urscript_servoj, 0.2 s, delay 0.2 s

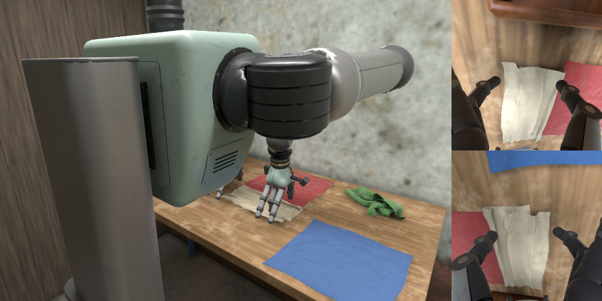R joints 95 12 -116 109 -65 -11 6, 447 -23 52, 14 0 -99, -99 0 -14, 88, tips 0 -56 145, 23 103 129, 0 49 146, -23 102 129. L joints 98 42 -121 119 -63 -15 -15, 458 205 52, 15 1 -99, 99 1 15, 88, tips 0 56 146, 23 -103 129, 0 -49 147, -23 -100 132. Torso joints 788. Base. Camera -287 -435 520, 71 63 -32, 66 -75 -2
servoj([1.6649, 0.2046, -2.0226, 1.9092, -1.1420, -0.1986, 0.0984]) # right
rq_move(78) # right
set_thumb([0.000, -0.056, 0.145]) # right
set_index([0.023, 0.103, 0.129]) # right
set_middle([0.000, 0.049, 0.146]) # right
set_ring([-0.023, 0.102, 0.129]) # right
servoj([1.7088, 0.7262, -2.1149, 2.0824, -1.0920, -0.2697, -0.2630]) # left
rq_move(77) # left
set_thumb([0.000, 0.056, 0.146]) # left
set_index([0.023, -0.103, 0.129]) # left
set_middle([0.000, -0.049, 0.147]) # left
set_ring([-0.023, -0.100, 0.132]) # left
set_torso([0.788])
set_base([0.000, 0.000, 0.0000])

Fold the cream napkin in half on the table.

servoj([1.6637, 0.2057, -2.0237, 1.9052, -1.1398, -0.1992, 0.0935]) # right
rq_move(133) # right
set_thumb([0.000, -0.044, 0.145]) # right
set_middle([0.000, 0.034, 0.147]) # right
set_ring([-0.023, 0.103, 0.129]) # right
servoj([1.7079, 0.7269, -2.1153, 2.0817, -1.0892, -0.2762, -0.2665]) # left
rq_move(134) # left
set_thumb([0.000, 0.044, 0.145]) # left
set_middle([0.000, -0.031, 0.147]) # left
set_ring([-0.023, -0.103, 0.128]) # left
